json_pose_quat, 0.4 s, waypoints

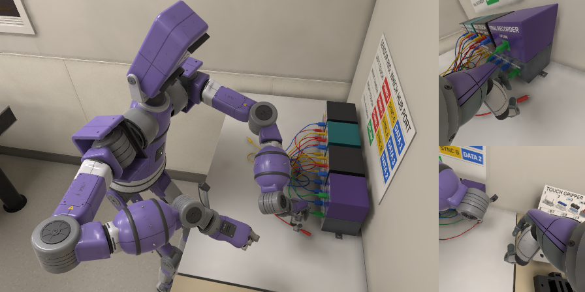R 447 -179 193, 2 34 -94, 100 6 5, 12, tips 17 28 107, 17 66 108, 7 43 74, -10 40 66. L 584 43 39, 32 -6 -95, -17 -99 0, 11, tips 18 -29 106, 18 -65 108, 6 -44 74, -10 -40 66. Base. Camera 640 -649 1041, -34 64 -69, 89 45 -3
{"right": {"position": [0.447, -0.179, 0.193], "rotation": [0.110, -0.671, -0.721, -0.135], "gripper": 0.012, "thumb": [0.017, 0.028, 0.107], "index": [0.017, 0.066, 0.108], "middle": [0.007, 0.043, 0.074], "ring": [-0.010, 0.040, 0.066]}, "left": {"position": [0.584, 0.043, 0.039], "rotation": [0.015, 0.983, -0.083, 0.163], "gripper": 0.011, "thumb": [0.018, -0.029, 0.106], "index": [0.018, -0.065, 0.108], "middle": [0.006, -0.044, 0.074], "ring": [-0.010, -0.040, 0.066]}, "base": [0.000, 0.000, 0.000]}

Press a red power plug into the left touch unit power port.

{"left": {"position": [0.601, 0.040, 0.007], "rotation": [0.013, 0.984, -0.076, 0.163]}}
